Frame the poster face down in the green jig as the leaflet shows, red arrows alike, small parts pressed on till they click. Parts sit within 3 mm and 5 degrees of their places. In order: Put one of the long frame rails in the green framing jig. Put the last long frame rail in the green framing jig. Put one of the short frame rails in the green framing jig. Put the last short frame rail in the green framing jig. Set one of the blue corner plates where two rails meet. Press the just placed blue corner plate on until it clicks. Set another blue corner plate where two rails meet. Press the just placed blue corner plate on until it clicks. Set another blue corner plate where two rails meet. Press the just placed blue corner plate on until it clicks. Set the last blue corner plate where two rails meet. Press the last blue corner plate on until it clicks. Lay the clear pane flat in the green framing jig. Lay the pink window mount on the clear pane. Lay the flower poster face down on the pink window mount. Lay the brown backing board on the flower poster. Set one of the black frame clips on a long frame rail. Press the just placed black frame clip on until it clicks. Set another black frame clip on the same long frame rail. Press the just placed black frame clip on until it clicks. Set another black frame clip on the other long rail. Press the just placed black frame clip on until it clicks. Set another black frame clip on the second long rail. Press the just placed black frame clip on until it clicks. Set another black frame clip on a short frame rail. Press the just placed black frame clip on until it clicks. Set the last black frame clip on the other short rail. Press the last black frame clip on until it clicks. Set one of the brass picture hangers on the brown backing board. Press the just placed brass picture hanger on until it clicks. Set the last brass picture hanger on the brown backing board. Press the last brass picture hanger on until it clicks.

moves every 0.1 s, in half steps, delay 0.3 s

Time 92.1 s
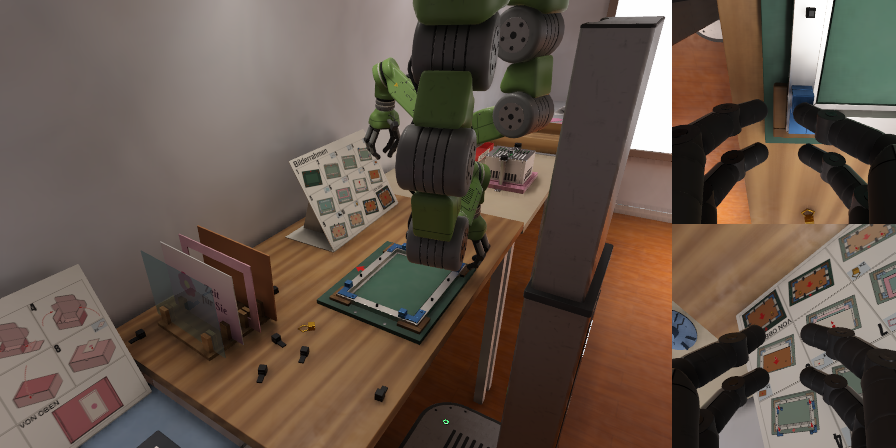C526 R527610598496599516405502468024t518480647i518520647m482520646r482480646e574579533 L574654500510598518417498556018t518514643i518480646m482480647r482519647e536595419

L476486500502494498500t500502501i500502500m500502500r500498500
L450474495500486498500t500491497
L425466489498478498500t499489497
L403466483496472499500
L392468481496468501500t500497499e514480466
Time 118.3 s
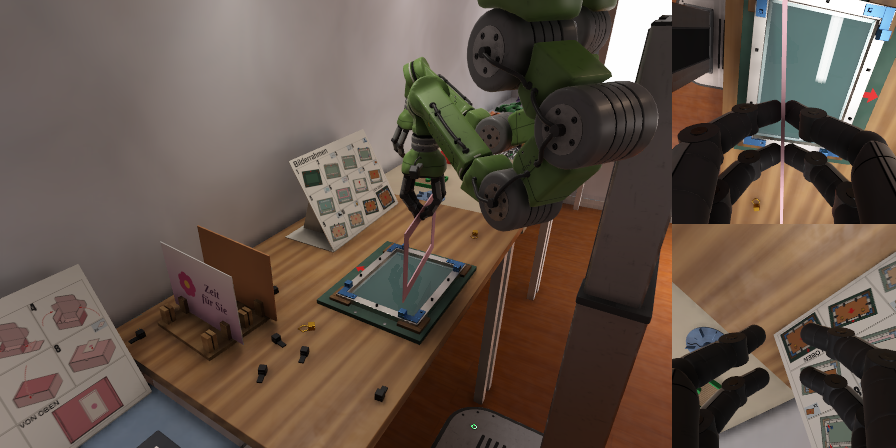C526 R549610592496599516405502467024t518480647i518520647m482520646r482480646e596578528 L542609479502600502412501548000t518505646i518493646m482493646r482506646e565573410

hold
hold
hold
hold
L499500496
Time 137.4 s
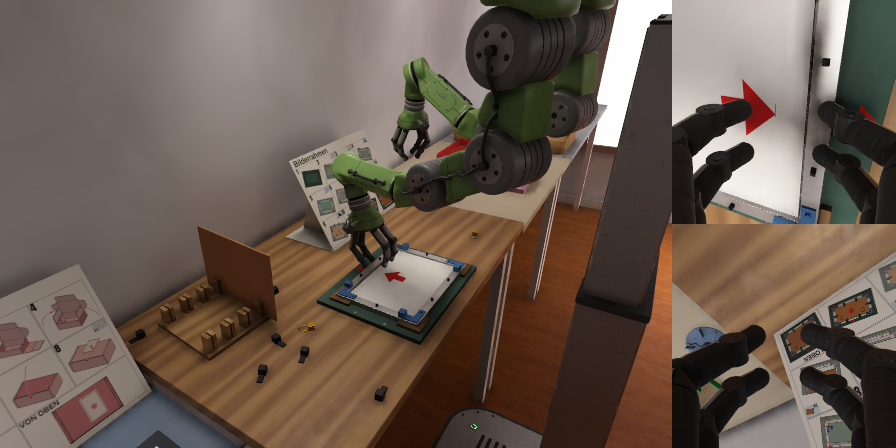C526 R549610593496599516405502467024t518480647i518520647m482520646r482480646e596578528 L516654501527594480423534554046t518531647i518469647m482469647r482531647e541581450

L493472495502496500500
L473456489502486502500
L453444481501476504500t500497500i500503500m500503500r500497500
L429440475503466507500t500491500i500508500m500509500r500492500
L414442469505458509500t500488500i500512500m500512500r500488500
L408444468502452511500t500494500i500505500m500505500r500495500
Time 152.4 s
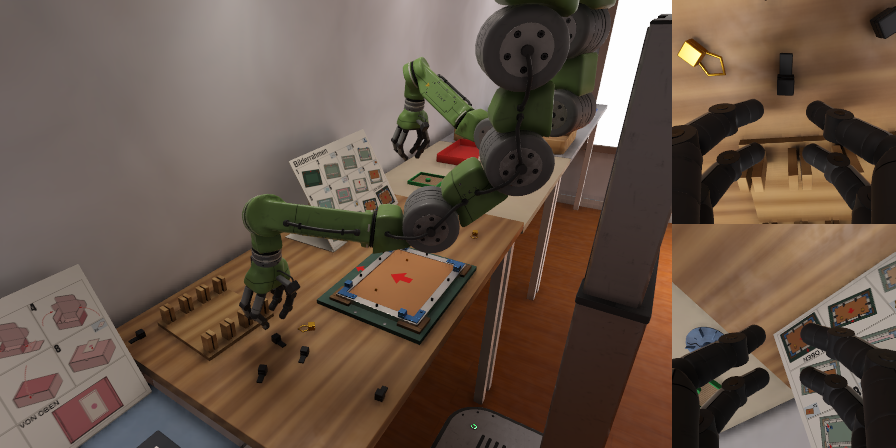C526 R548610592496599516405502467024t518480647i518520647m482520646r482480646e596579528 L452652443491599509431500428030t518523647i518477647m482477647r482523647e534588425

L500538498t500497500i500503500m500503500r500497500
L502530498t500495500i500505500m500505500r500494500
L502522498t500495500
L502512500t500495500i500505500m500505500r500494500
L502504500t500495500i500505500m500505500r500495500
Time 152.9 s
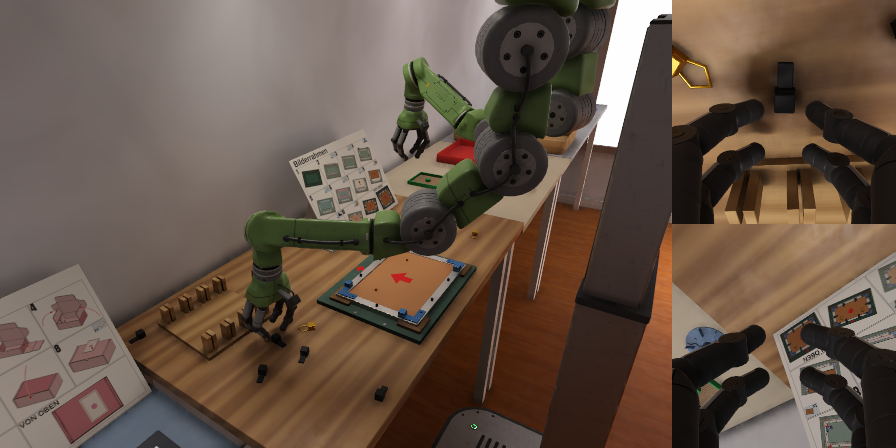C526 R548610592496599516405502467024t518480647i518520647m482520646r482480646e596579528 L452661443492599508431500427027t518522647i518478647m482478647r482522647e533589425

Lt500498499i500503499m500503499r500496498
Lt500491497i500513495m500513495r500486495
Lt500498499i500504499m500503499r500496499
Lt500489497i500514495m500513495r500486495
Lt500482492i500525488m500520490r500480490
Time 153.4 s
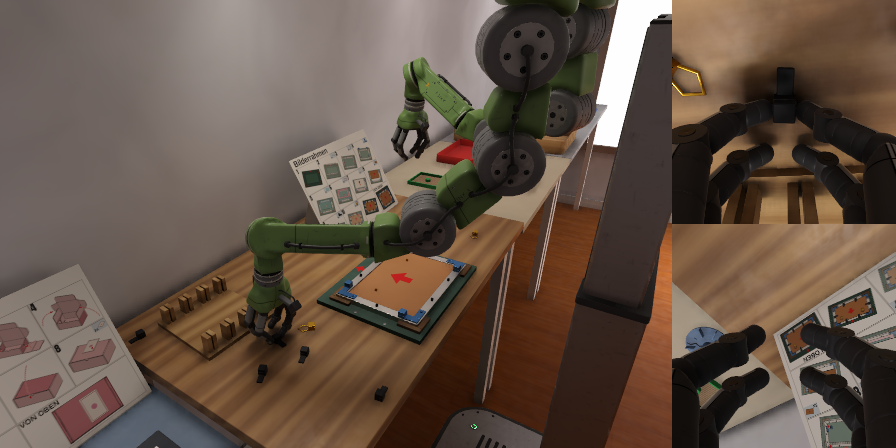C526 R548610592496599516405502467024t518480647i518520647m482520646r482480646e596579528 L452664443491599508431500427015t518515646i518485646m482485646r482514646e532590426

Lt500480490i500529485m500523488r500478487
L502496498t500484493i500523489m500516493r500485492
L502486498t500488495i500518493m500510496r500490495
L502470500t500490496i500515494m500507497r500493497
L504450503t500492497i500512496m500504498r500496498
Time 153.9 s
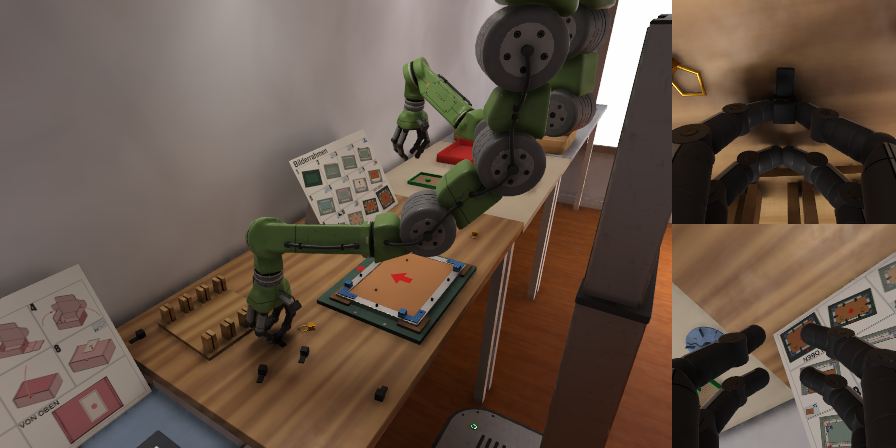C526 R548610592496599516405502467024t518480647i518520647m482520646r482480646e596579528 L452664443491599508431500427010t518513646i518487646m482494643r482504643e533590426

L509436508t500494498i500509497m500502499r500498499
L526436525498498500500t500495498i500507498m500500501r500500501
Re498502502 L543446544498496500500t500496499i500506498m500499501r500501501e531488508
L562462564500494500500t500497499i500505499m500498501r500502501
L576474578500494500500i500504499m500497501r500502501
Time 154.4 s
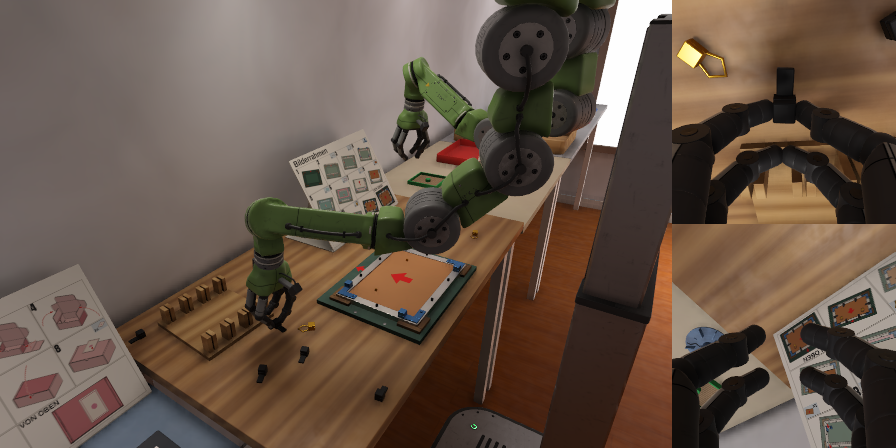C526 R548610592496599516405502467024t518480647i518520647m482520646r482480646e596579528 L453652445491599508432500427012t518514646i518486646m482493644r482506644e534589425

L583484584500494498500t500498499i500503499r500503501
L580490585502494498500m500497501
L580498585502492498500i500503499r500502500
L583504584500492498500i500502499r500502500
L581510583500494498500m500499500
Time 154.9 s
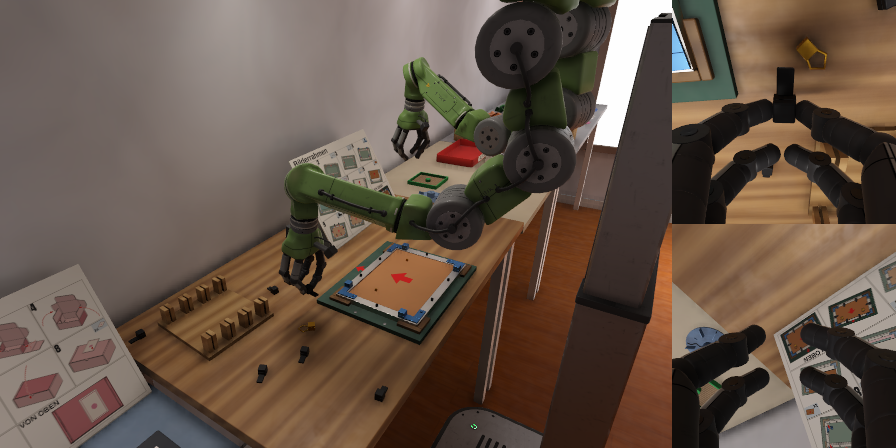C526 R549610592496599516405502467024t518480647i518520647m482520646r482480646e596579528 L471644464490599507436499423013t518514647i518485647m482490646r482509646e546588427

L579516583502494498500i500504499r500499500
L574524576502494498500t500496499i500507498m500503499r500497499
L563526566502494498500t500494498i500509497m500506498r500494498
L543524544
L524518523t500495498i500507497m500502499r500498499
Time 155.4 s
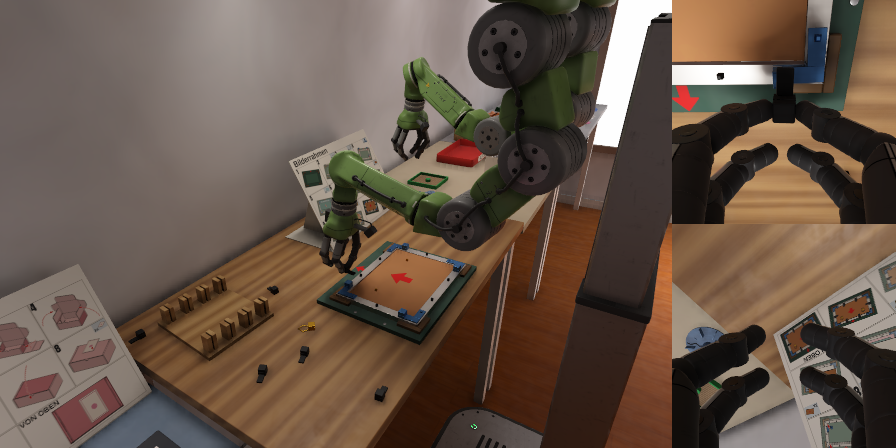C526 R548610592496599516405502467024t518480647i518520647m482520646r482480646e596579528 L493647488490599506441499419013t518514646i518485647m482488646r482510646e553590428

L511510508502500500500t500496499i500506498m500499500r500501500
Lt500497499i500505499m500498501r500502501
Li500504499m500498501r500502501
L500498498t500498499i500503499m500498501r500503501
L500500500m500498501e497514504
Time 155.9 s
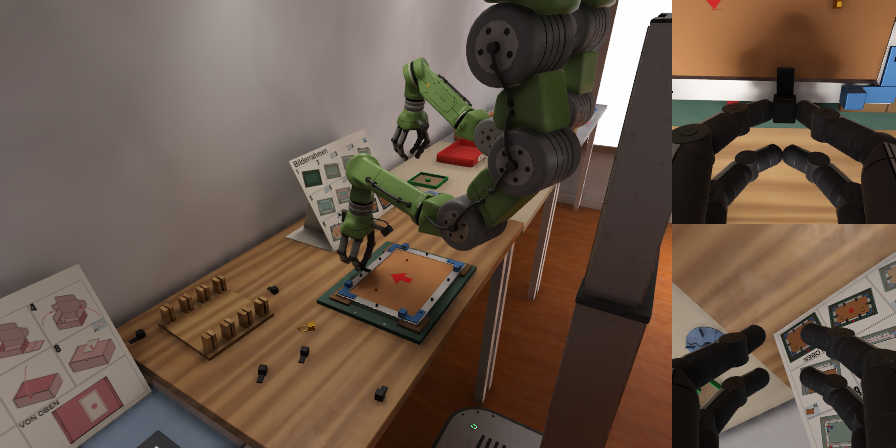C526 R548610593496599516405502467024t518480647i518520647m482520646r482480646e596579528 L501651496490599506443499418012t518514647i518486647m482492645r482507644e554591430

L498508500499500496500i500503499r500502501e490514508
L496516497497498491500m500498501e487506514
L496516499e490498510
L500518498t500499500i500502499m500499500
L500512498i500501500m500500499
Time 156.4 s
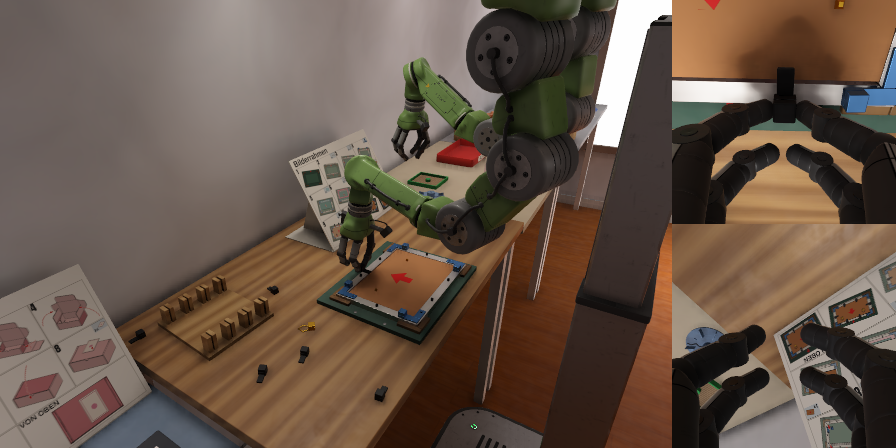C526 R549610592496599516405502467024t518480647i518520647m482520646r482480646e596580528 L501653496492600506443500418013t518514647i518485647m482489646r482510646e553593431

L501510496t500501500i500499500
L500506498t500501500m500499500r500501500
L500504498t500502500i500498500m500498501r500502500
Lt500503500i500498500m500497501r500503500
Lt500505500i500495500m500493500r500507500
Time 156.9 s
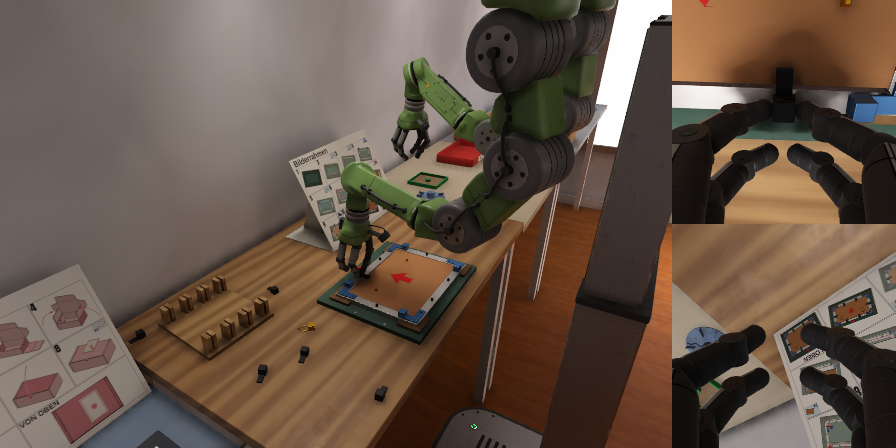C526 R549610592496599516405502467024t518480647i518520647m482520646r482480646e596580528 L500657496494600505444501417015t518515647i518484647m482489646r482511646e552594432

Li500497499r500507500
Lt500502499m500495500r500506500
hold
hold
Lt500496500i500504500m500504500r500496500
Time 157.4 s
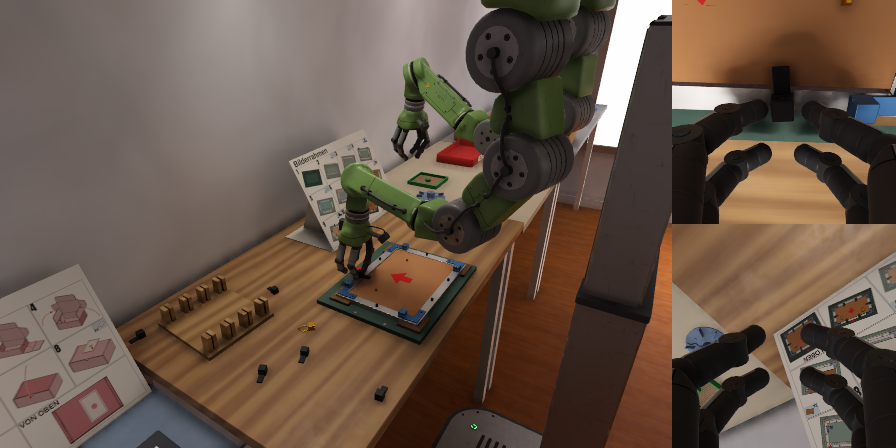C526 R548610592496599516405502467024t518480647i518520647m482520646r482480646e596580528 L500657496494600505444501417024t518520647i518480647m482482646r482517646e552594432

hold
Li500504500m500504500
Lt500496500i500504500m500503500r500497500
Lt500495499i500508498m500507498r500493498
Lt500488495i500518492m500517492r500483492
Lt500482491i500528485m500527486r500474486
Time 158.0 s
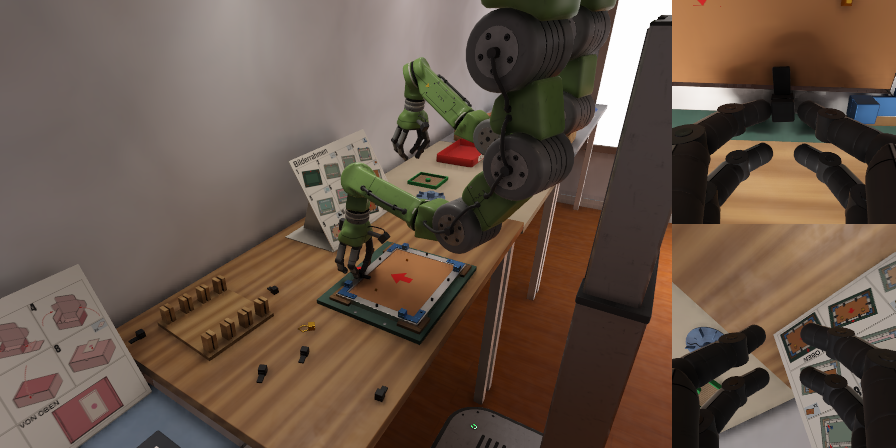C526 R548610592496599516405502467024t518480647i518520647m482520646r482480646e596580528 L500657496494600505444501417017t518517646i518483646m482484646r482516646e552594432

Lt500482491i500528485r500478488
Lt500482491m500519490
Li500527487r500482491
Lt500483492m500518491
Li500526487m500517491
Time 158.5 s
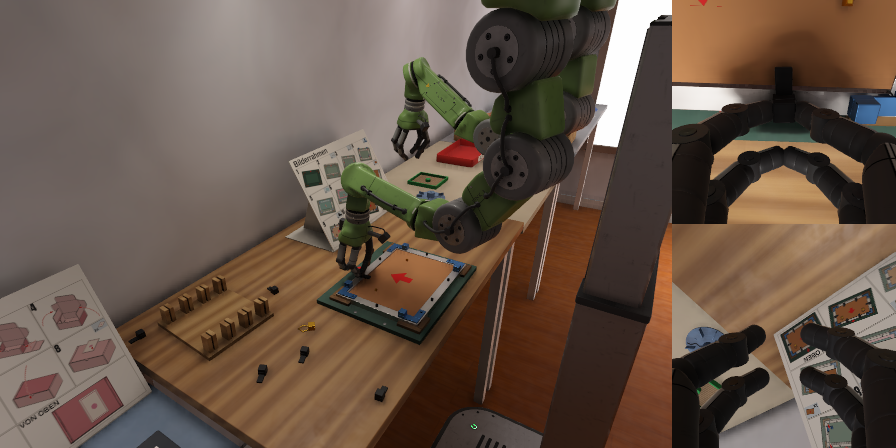C526 R549610593496599516405502467024t518480647i518520647m482520646r482480646e596580528 L500657496494600505444501417010t518513645i518487645m482495642r482505642e552594432

Lr500483491
Lt500485493i500524489m500515492r500485492
Lt500486494i500523490m500514493r500486493
Li500522490
Lt500487494i500521490m500513494r500487494
L501500496m500512494r500488494
Lt500488495i500519492m500511495r500489495
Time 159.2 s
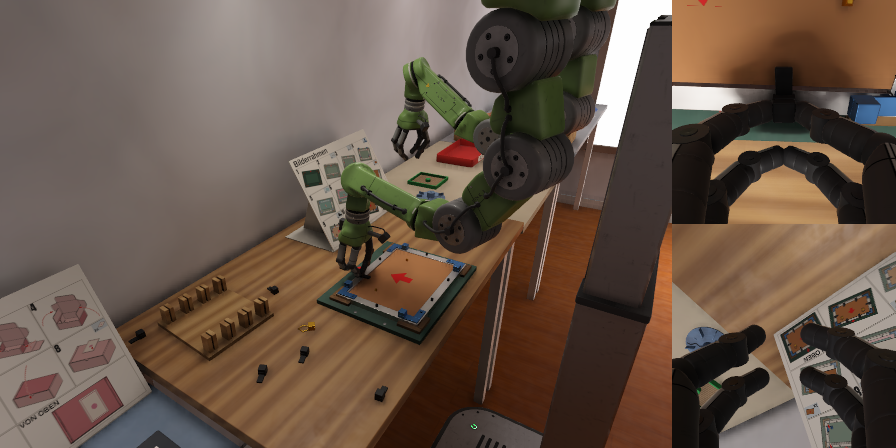C526 R549610592496599516405502467024t518480647i518520647m482520646r482480646e596580528 L500657496494600505444501417010t518513645i518486646m482495643r482506643e552594432

Lt500489495i500518492m500510495r500490495
hold
Lt500490496i500517493m500509496r500491496
L501498496500502500500
L500498498500506500500
L500500498500508500500i500516493m500508496r500492496
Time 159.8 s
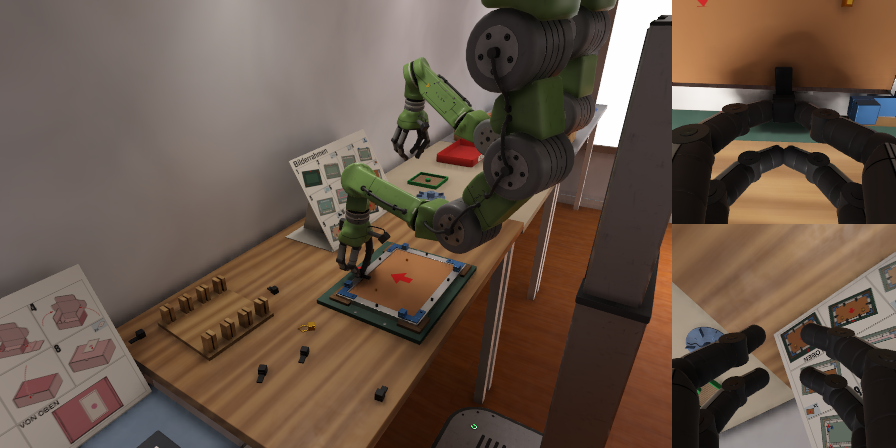C526 R549610593496599516405502467024t518480647i518520647m482520646r482480646e596580528 L500657496494600505444501417011t518513645i518486646m482495643r482506643e552594432

L500500498500508500500t500491497i500515494m500507497r500493497
L500498498500508500500t500493498i500511496m500505498r500495498
L500498498500506500500t500498499i500504499m500502499r500498499
Lt500500499i500499500m500499500r500501500
Lt500501500m500499500r500501500
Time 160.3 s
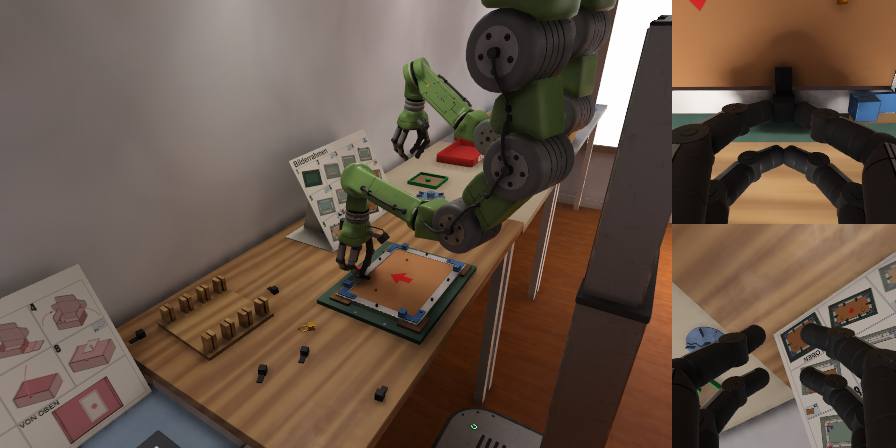C526 R549610593496599516405502467024t518480647i518520647m482520646r482480646e596580528 L500657496494600506440501420011t518513646i518486646m482494643r482506643e552594432

Lt500502500i500499500m500498500r500502500
Lt500503500i500499500m500498500r500502500
Lt500504500i500497500m500496500r500504500
Lt500502500i500497499m500497500r500503500
hold
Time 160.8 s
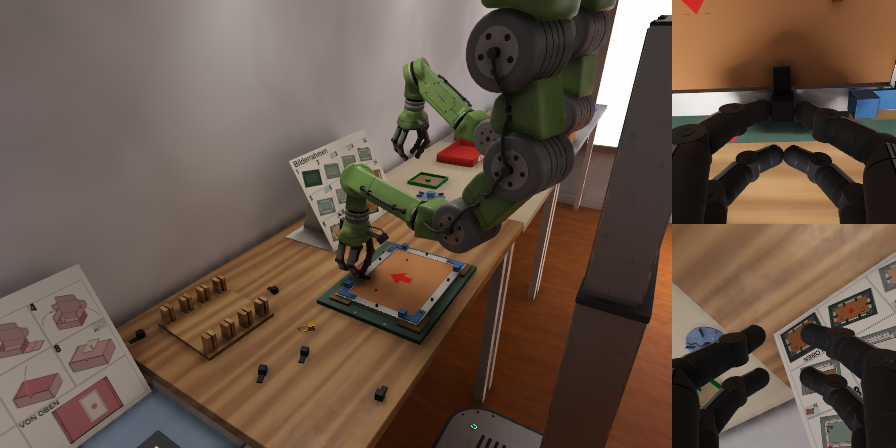C526 R548610592496599516405502467024t518480647i518520647m482520646r482480646e596580528 L500657496494600506438501422015t518515646i518484647m482493644r482508644e552594432

Lt500501500m500494501r500506501
Li500499500m500493502r500507502
Lt500502500m500493502r500507502
Li500500501m500495502r500505502
Lt500501501m500497501
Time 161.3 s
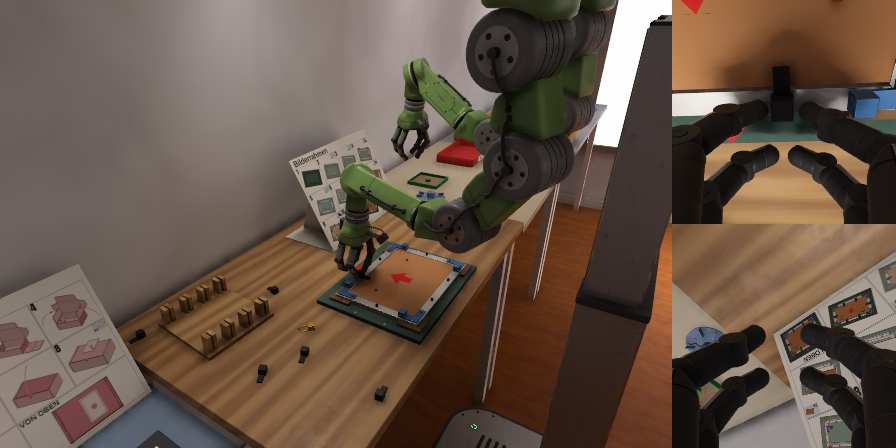C526 R548610592496599516405502467024t518480647i518520647m482520646r482480646e596580528 L500657496494600506438501422021t518518646i518481646m482488644r482512644e552594432

hold
L502496498
L504486501m500499500
L507474507
L517478517
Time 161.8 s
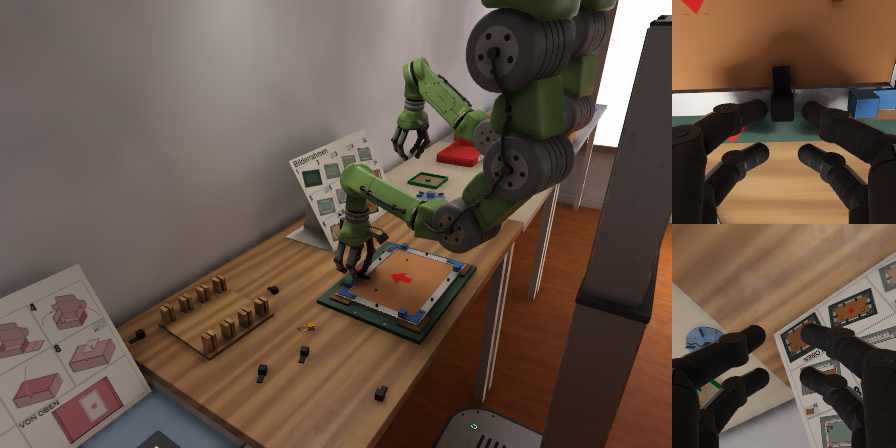C526 R549610592496599516405502467024t518480647i518520647m482520646r482480646e596580528 L500657496494600506438501422024t518520647i518480647m482481646r482519646e552594432

L524490525498500502500
L516500515
L506506501
L499516492
L498526487
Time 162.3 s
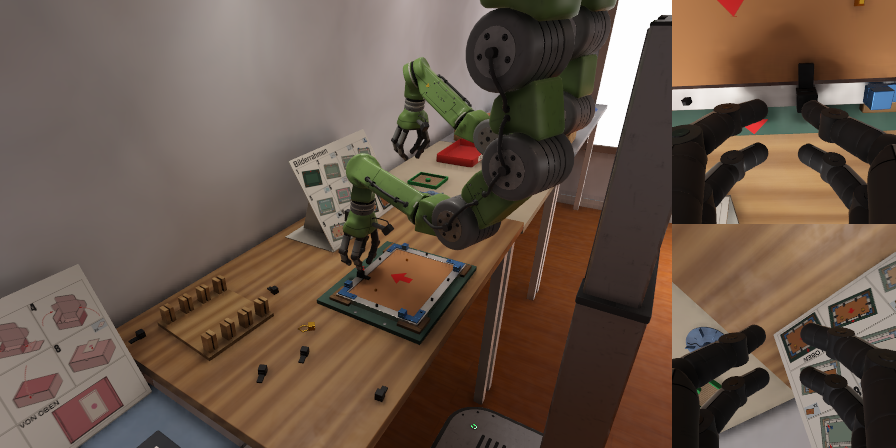C526 R549610592496599516405502467024t518480647i518520647m482520646r482480646e596580528 L504653501494600505438500422024t518520647i518480647m482480646r482519646e552593434

L498534486
L500540488t500504502
L504538491t500508504
Lt500510506
Lt499512507
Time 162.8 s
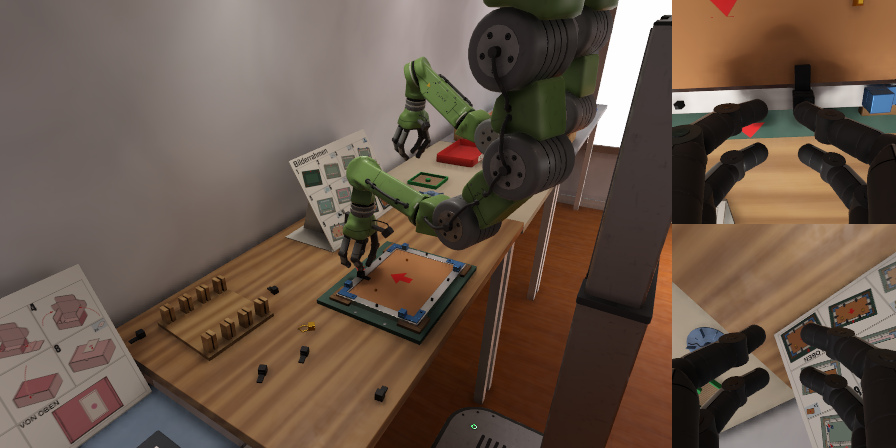C526 R549609592496599516405501467024t518480647i518520647m482520646r482480646e596580528 L503655499493600504438499422017t519513643i518480647m482480646r482519646e552593434

L508534491t499514507
L506530491t499515508
L503512494t499517508
L501494496502500500500t500518508
L495490493502502502500t500518506
L491488482504508503500t500516504i500498500m500498500r500502500
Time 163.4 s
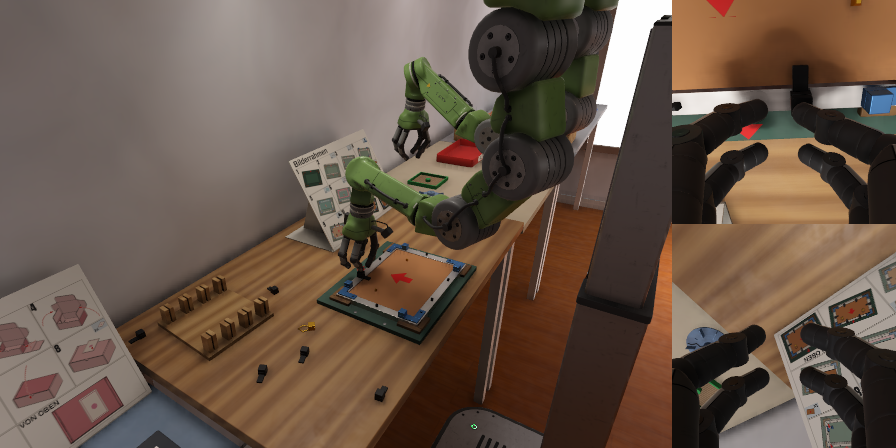C526 R549610592496599516405501467024t518480647i518520647m482520646r482480646e596580528 L503655499493600503438498422017t518513643i518480647m482480646r482519646e551593434

L483474460504518501500t500499498i500497500m500497500r500504500
L475466437502530500500t500492496
L464468414502540502500
L457476401502548502500t500495498
L453486396502552500500
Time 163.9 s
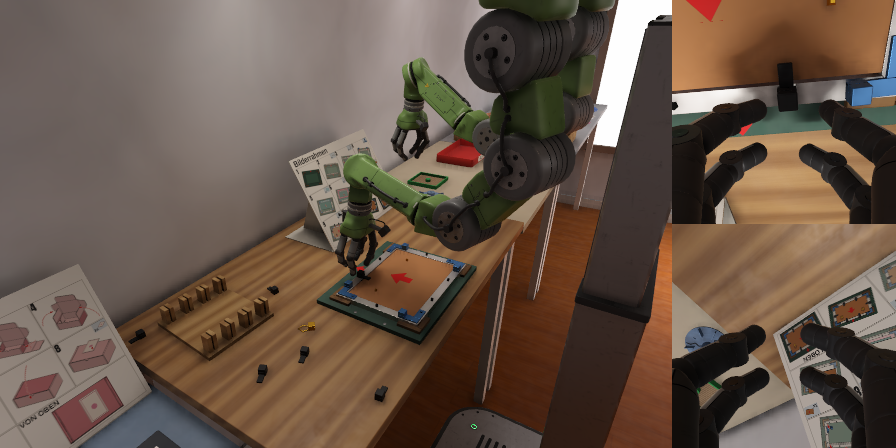C526 R548610593496599516405502467024t518480647i518520647m482520646r482480646e596580528 L501651496493600504432499426038t518533651i518479647m482479646r482521646e553593432

L451492396500552500500
L451498396500552500500
L451504396500552500500
L452510394500552502500
L451516396500552502500
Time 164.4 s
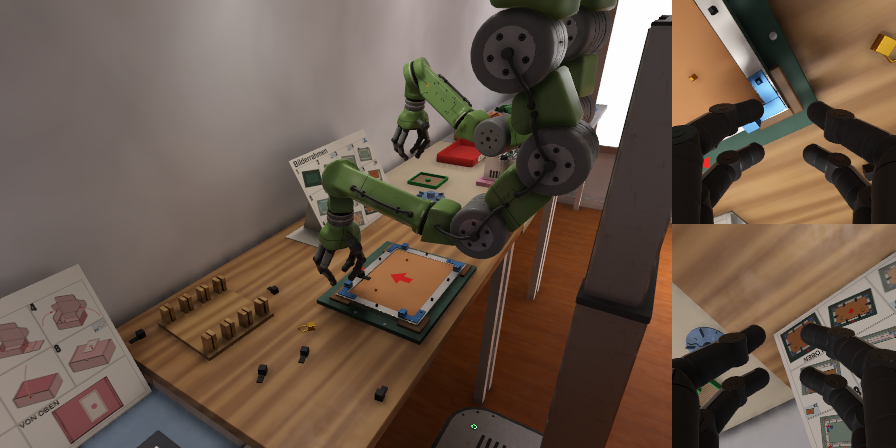C526 R549610592496599516405502467024t518480647i518520647m482520646r482480646e596580528 L489646470496599509407500462030t518524647i518477647m482477646r482523646e557591423

L456520405500548500500
L462524416500542500500
L472522440500528502500
L484516465500516502500
L495506485
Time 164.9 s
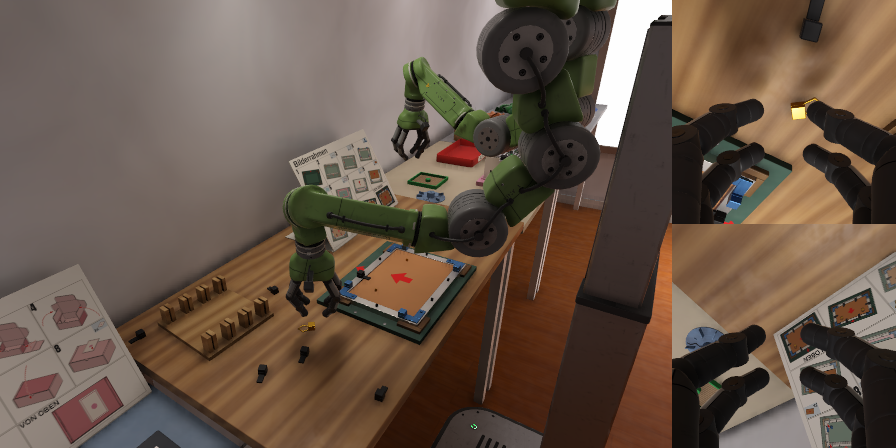C526 R549610592496599516405502467024t518480647i518520647m482520646r482480646e596580528 L477649443501599512400500510030t518524647i518477647m482477646r482523646e552589422

L501502496498502500500
hold
hold
L500498498
hold
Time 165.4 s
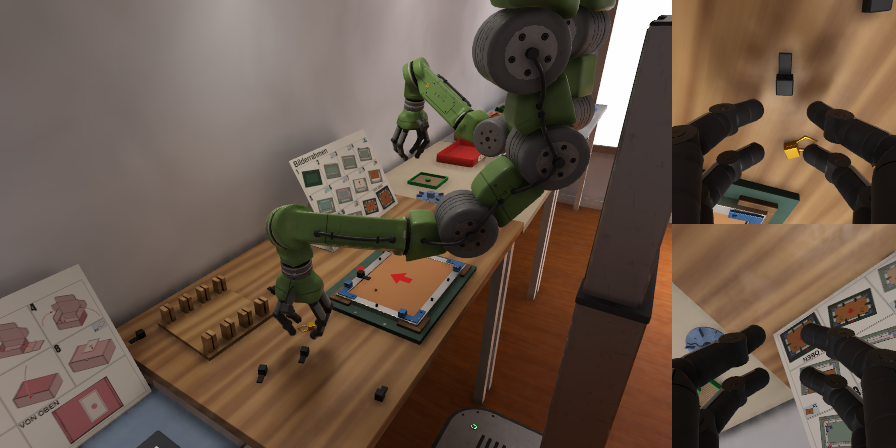C526 R548610592496599516405502467024t518480647i518520647m482520646r482480646e596580528 L473652434503599512403500525030t518524647i518477647m482477646r482523646e548588422

L502508498
L502526500500498502500
L500538500
L500540498
L502534498t500495500i500506500m500505500r500495500
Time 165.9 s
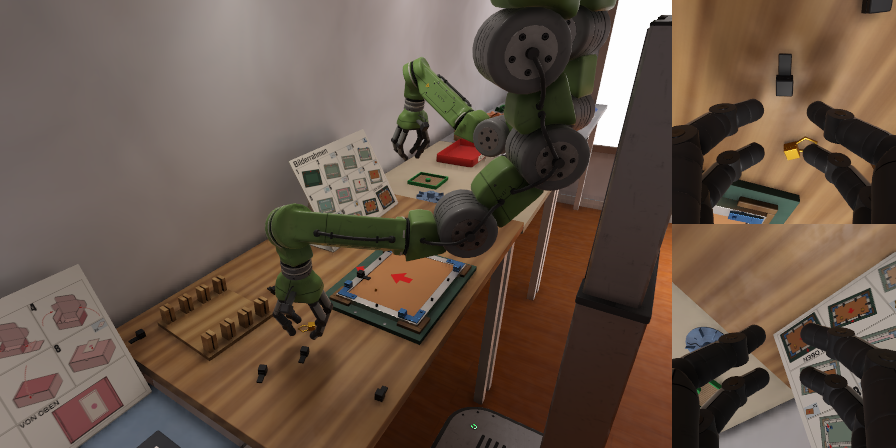C526 R548610592496599516405502467024t518480647i518520647m482520646r482480646e596580528 L473653434503599512403500525030t518524647i518477647m482477646r482523646e548589422

L502526498r500490500
L502518498t500495500r500495500
L502508498t500495500i500506500m500505500r500495500
L502502500t500495500i500504500m500505500r500497500
Lt500497499i500504499m500503499r500496499
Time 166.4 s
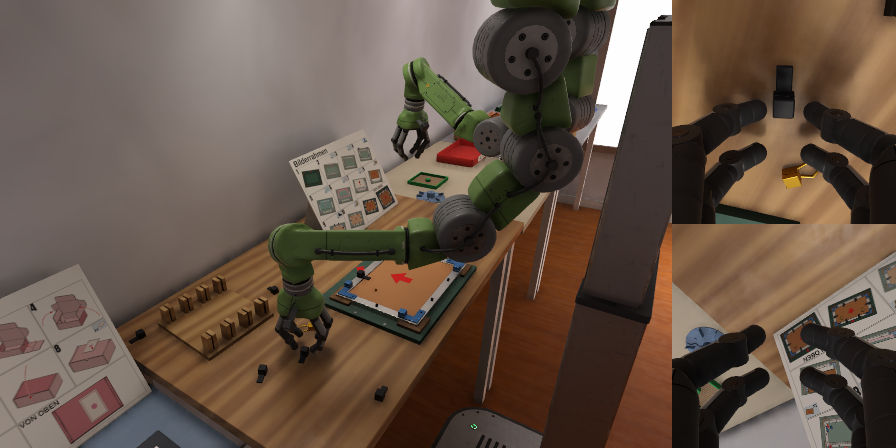C526 R548610592496599516405502467024t518480647i518520647m482520646r482480646e596580528 L473663434503599512403500524023t518520647i518481647m482480646r482520647e547591422

Lt500490496i500515494m500514495r500485495
Lt500483492i500525487m500523489r500476488
Lt500481491i500528485m500525487r500475486
Li500526487m500517491r500482491
Lt501484493i500523489m500514493r500486493
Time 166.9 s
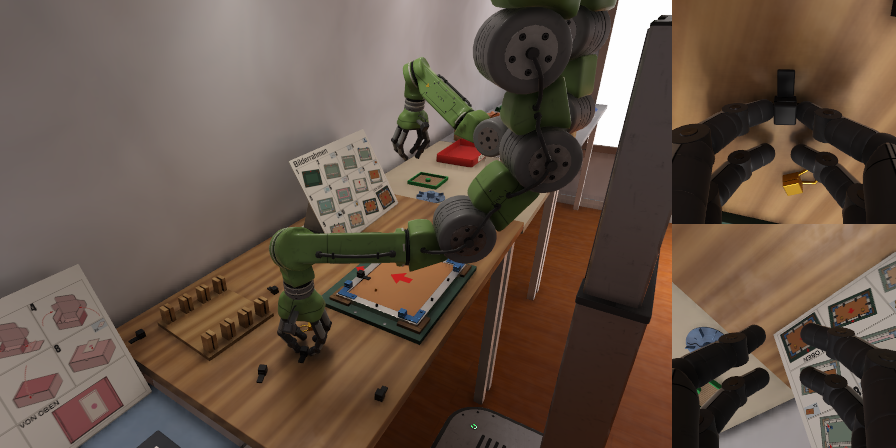C526 R548610592496599516405502467024t518480647i518520647m482520646r482480646e596580528 L473664434502599512403500524013t518515646i518486646m482487645r482511645e547591422

Lt501485494i500521490m500513494r500487494
Lt500486494i500520491m500512495r500488494
Lt500487495i500519492m500510495r500489495
L502498500t500488495i500517493m500509496r500491496
Lt500489496i500516494m500508497r500492497
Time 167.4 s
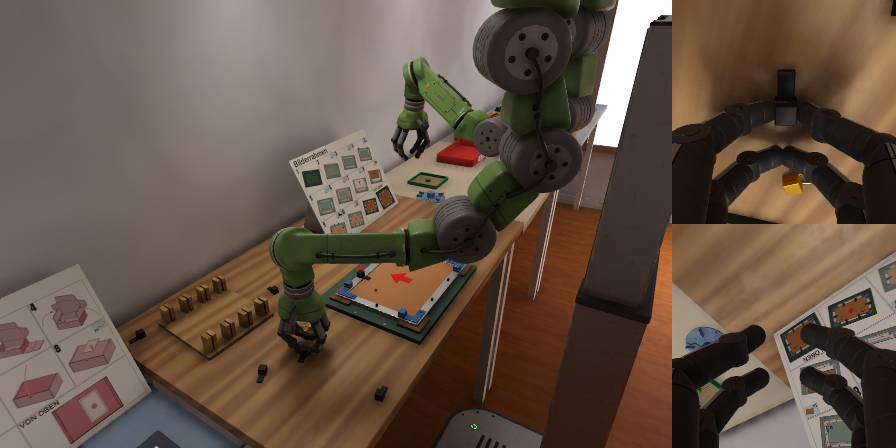C526 R548610592496599516405502467024t518480647i518520647m482520646r482480646e596580528 L473664434502599512403500524010t519514646i518488646m482494643r482505643e547591422

Lt500490496i500514494m500506497r500494497
Lt500491497i500513495m500505498r500495498
Lt500493497i500510496m500502499r500498499
L502486498t500494498i500508497m500501500r500499500
L502468500t500495498i500507497m500499500r500501500
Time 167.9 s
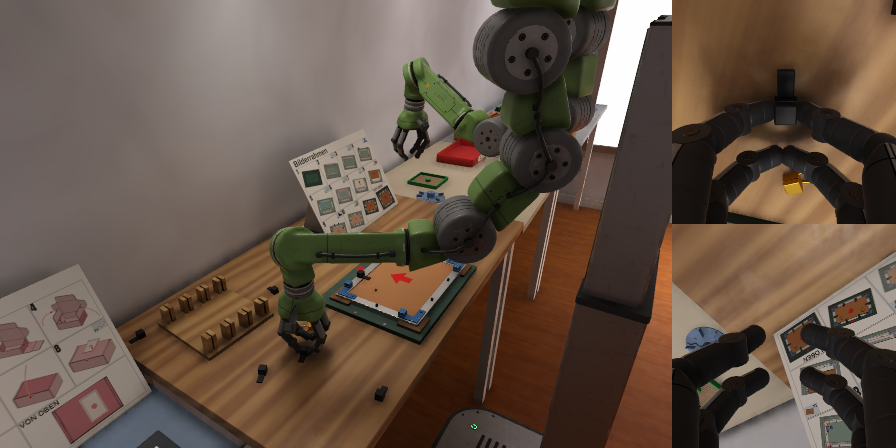C526 R548610592496599516405502467024t518480647i518520647m482520646r482480646e596580528 L473664434502599512403500524011t518514646i518487646m482493644r482505644e548591422

Re500502502 L503446505500498500500i500507498e504482501
L510434512500494500500i501506498m500499500r500501500
L522436536500484500500i501508498m500501500r500499500
L535448565500474500500t500494497i501510496m500503499r500497499
L547462588500464500500t500493498i501511496
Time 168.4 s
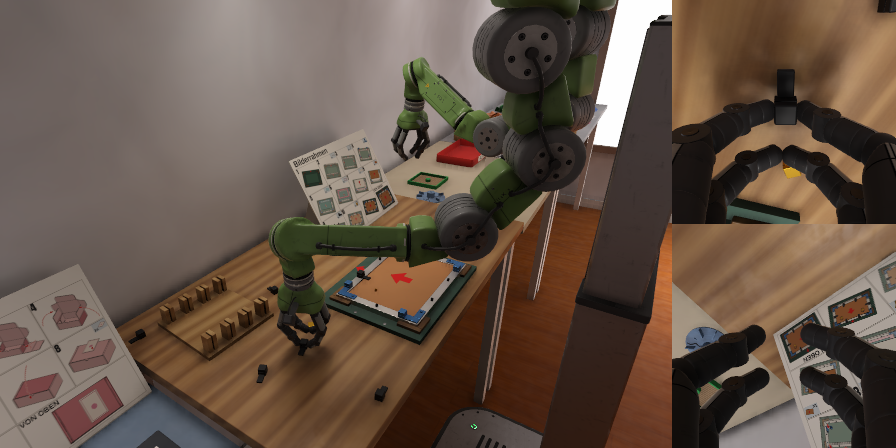C526 R548610592496599516405502467024t518480647i518520647m482520646r482480646e596580528 L473657434502599512403499523012t518515646i518487646m482492644r482507644e548590422

L557474603500456498500i501510496
L560482610502454498500t500493498i501510496
L559488612502454498500t500494497i501509496m500502499r500498499
L560494610502452498500t500495498i501507497m500499500r500501500
L560498610502452498500t500497499i501505498m500498501r500502501
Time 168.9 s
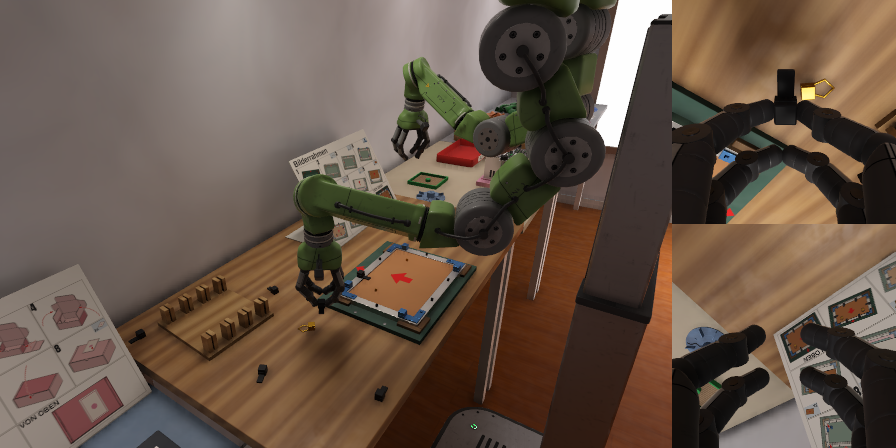C526 R549610592496599516405502467024t518480647i518520647m482520646r482480646e596580528 L483645453498599511400499496012t518514647i518487647m482492644r482506644e557588422

L559504612502454498500t500496498i501506498m500499500r500501500
L559508612502454498500t500494498i501509497m500502499r500498499
L559512612502452498500i501509497
L558516610502454498500t500492497i501511496m500505498r500495498
L553522603502458500500i501512495r500495498
